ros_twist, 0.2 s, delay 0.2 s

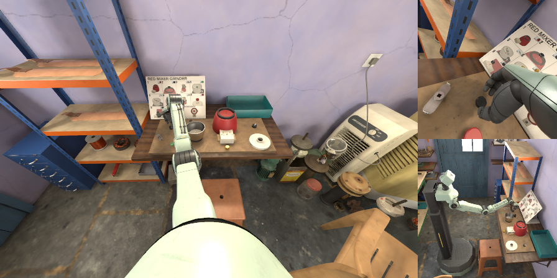R 840 259 59, 1 1 -100, 84 54 1, 41, tips 20 26 148, 31 86 150, 8 86 150, -14 49 80. Base. Head 0 46. Camera 110 0 665, 69 0 -72, 0 -100 0

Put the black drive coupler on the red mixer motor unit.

twist: {linear: {x: 0.002, y: 0.001, z: -0.009}, angular: {x: 0.00, y: 0.00, z: 0.00}}
gripper: {position: 0.041}
thumb: {thumb_x: 0.000, thumb_y: 0.000, thumb_z: 0.000}
index: {index_x: 0.000, index_y: 0.000, index_z: 0.000}
middle: {middle_x: 0.000, middle_y: 0.000, middle_z: 0.000}
ring: {ring_x: 0.000, ring_y: 0.000, ring_z: 0.000}
cmd_vel: {linear: {x: 0.000, y: 0.000}, angular: {z: 0.00}}
head: {pan: 0.00, tilt: 0.00}
